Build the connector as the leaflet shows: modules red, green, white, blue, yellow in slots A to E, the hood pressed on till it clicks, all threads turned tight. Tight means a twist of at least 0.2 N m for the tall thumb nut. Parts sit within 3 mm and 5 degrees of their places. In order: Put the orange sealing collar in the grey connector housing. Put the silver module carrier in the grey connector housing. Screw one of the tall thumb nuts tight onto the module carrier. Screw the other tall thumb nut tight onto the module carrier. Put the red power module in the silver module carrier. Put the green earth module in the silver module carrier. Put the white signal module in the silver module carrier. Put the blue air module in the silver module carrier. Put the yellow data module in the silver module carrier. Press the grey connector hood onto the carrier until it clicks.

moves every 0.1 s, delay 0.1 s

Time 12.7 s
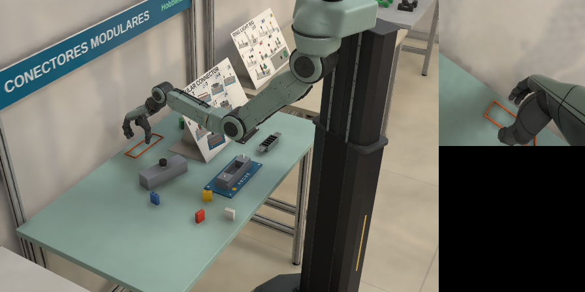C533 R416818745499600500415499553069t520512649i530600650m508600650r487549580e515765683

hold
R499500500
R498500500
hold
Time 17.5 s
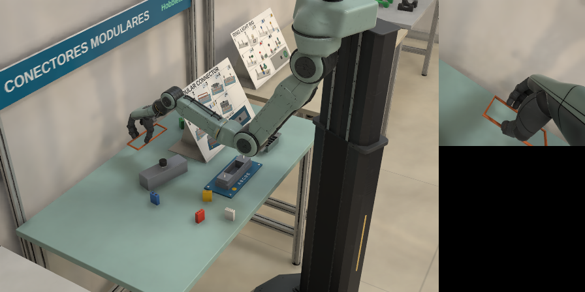C533 R421810733485599507418484555037t520526648i530581650m509585650r486552568e526776673

R525482456503500507500
R528484456502500506500
R529486457502500505500
R531488458501500503500
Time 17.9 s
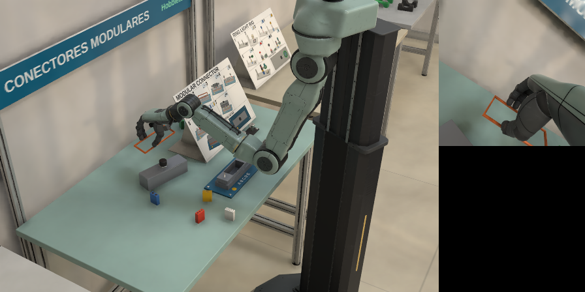C533 R432801714475596513421472554037t520526648i530581650m509585650r486552568e542785659

R535490461500500501500
R540493466
R544496471499499499500
R547500478498499498500
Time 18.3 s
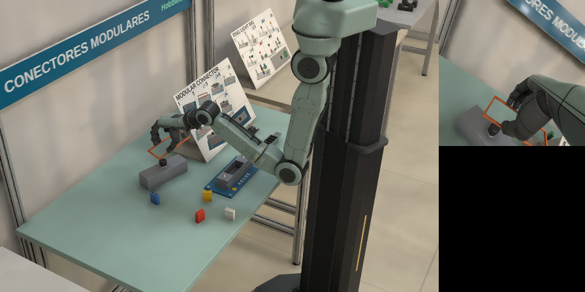C533 R448797698472595514422469554037t520526648i530581650m509585650r486552568e559789649

R550504484498499496500
R551506490498498495500
R552508494498498493500
R552508497497499492500
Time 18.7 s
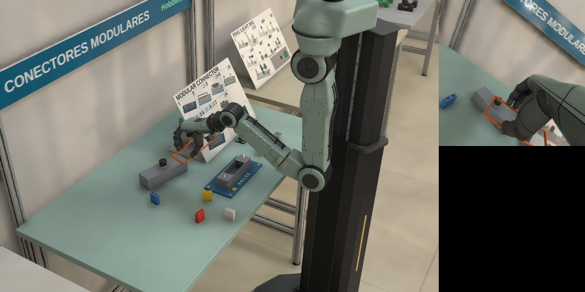C533 R471799692477597511419474553037t520526648i530581650m509585650r486552568e578789640

R551509500496499491500
R551511503495498489500
R549515504495498488500
R541524504495499490500
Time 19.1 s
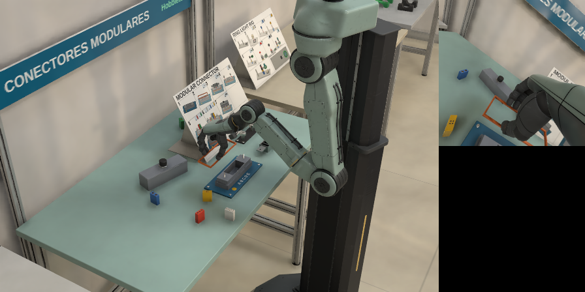C533 R494803692490599505415489552037t520526648i530581650m509585650r486552568e588787631

R532532504496499492500
R519531502498499494500
R508524501499500497500
R502512501
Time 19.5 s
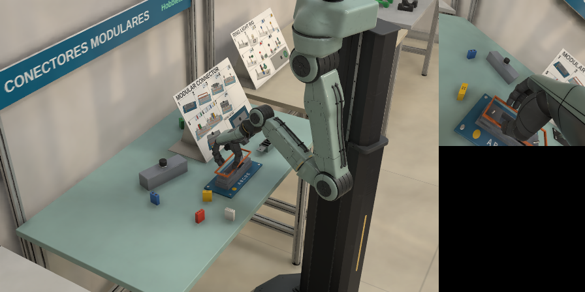C533 R506815693499600500414500551037t520526648i530581650m509585650r486552568e590785622

hold
R500500500
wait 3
R501500500
hold
hold
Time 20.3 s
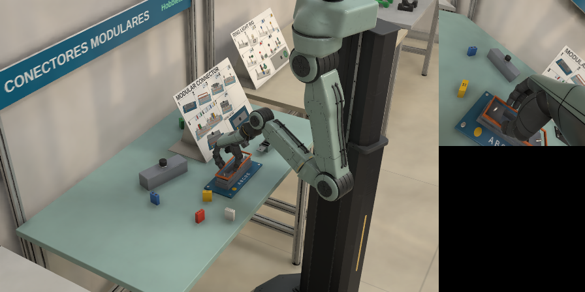C533 R506817693500600500414500551037t520526648i530581650m509585650r486552568e590785621

hold
R500501500
R500503499500501501500
R500505499
R500505499
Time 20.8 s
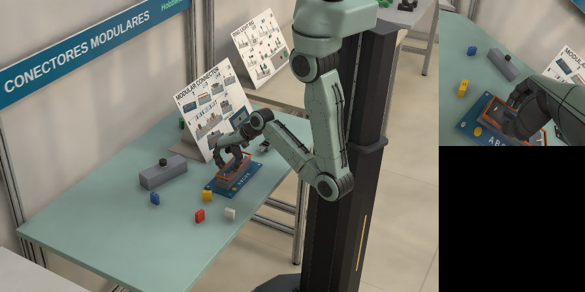C533 R506818693499600500415499552037t520526648i530581650m509585650r486552568e591785621

R500505500
R500505500
R500506500
R500500500
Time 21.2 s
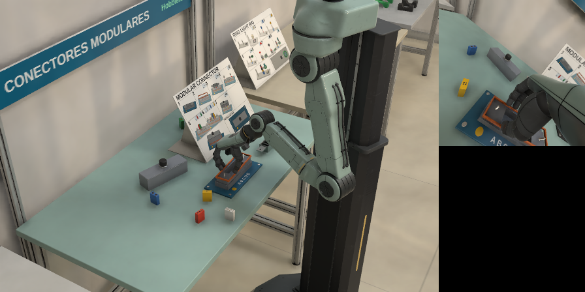C533 R506820693499600500415499552037t520526648i530580649m509584650r486552568e592784620

hold
hold
hold
hold
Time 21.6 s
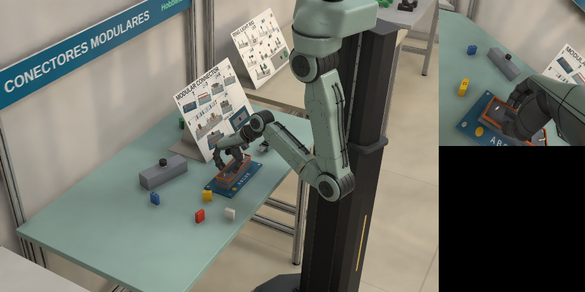C533 R506819693499600500415499552037t520526648i530581649m509585650r486552568e591785620

hold
R500498500
R500496499
hold
